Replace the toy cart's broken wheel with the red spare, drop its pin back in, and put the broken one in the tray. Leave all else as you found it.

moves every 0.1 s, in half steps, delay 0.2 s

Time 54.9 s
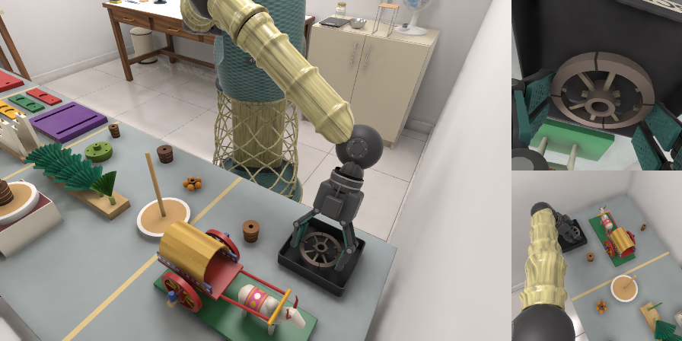C539 R536637346473588462582500443089e477534448

R498510499
hold
R500500503500500500510
hold
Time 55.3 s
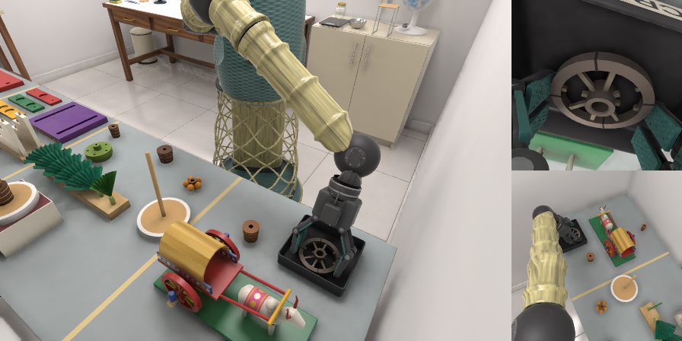C539 R536641346473588461582500443089e478537447

hold
hold
hold
hold
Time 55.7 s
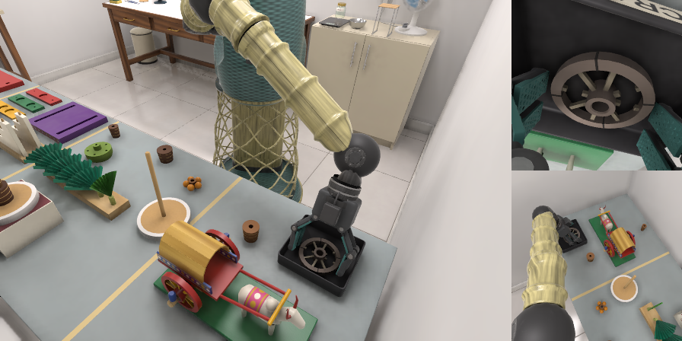C539 R536641346473588461582500443099e478537447

R500492500
R500480500
R502464501
R503448503500500500513
R505430507
R508420512
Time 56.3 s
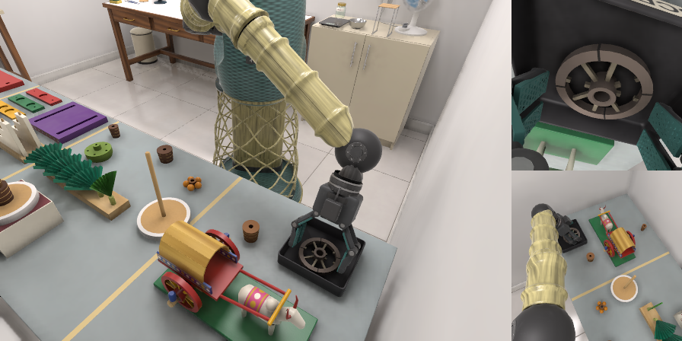C539 R536637347473588461582500443099e477535448

R510422516e499452517
R510434516e503456518
R508454512
R506472508
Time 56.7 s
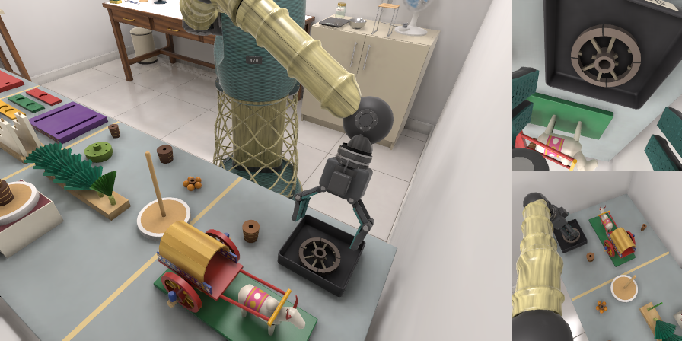C539 R537621349474588461582500443112e476525451

R503488503
hold
hold
hold
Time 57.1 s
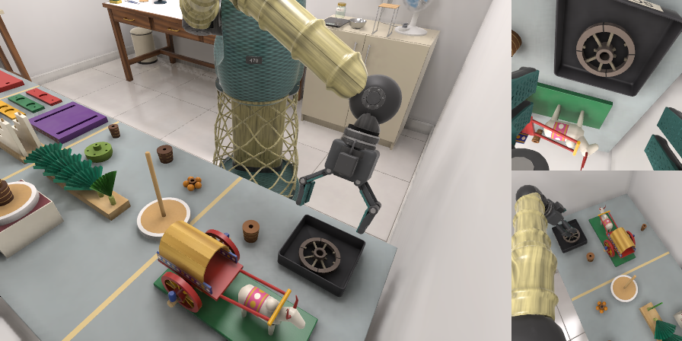C539 R539614351474588461582500443112e476520453

hold
hold
hold
hold
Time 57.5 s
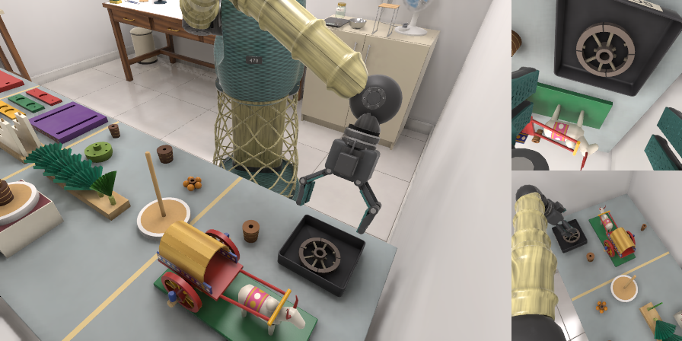C539 R539614351473588461582500443112e476520453

hold
hold
hold
hold
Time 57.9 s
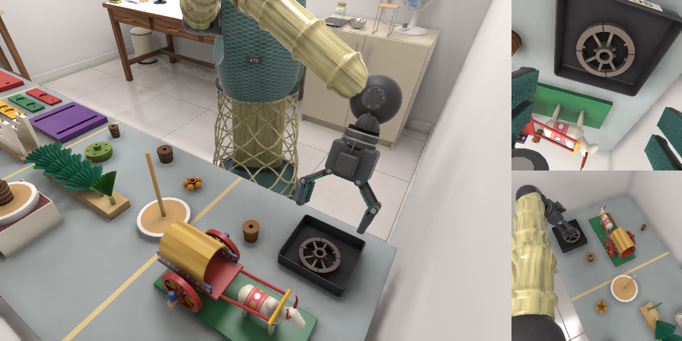C539 R539614351473588461582500443112e476520453

done
